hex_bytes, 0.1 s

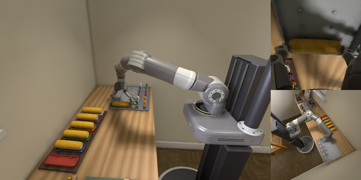R -111 616 1057, -1 99 -13, 99 0 -11, 135, tips 0 -82 176, 30 117 163, 0 76 179, -30 117 163. Base. Camera 660, 0 43 90, 100 -1 0

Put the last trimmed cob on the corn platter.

7FA7FE7DA8008008003998008008008007E68148008008008007E6814800800800
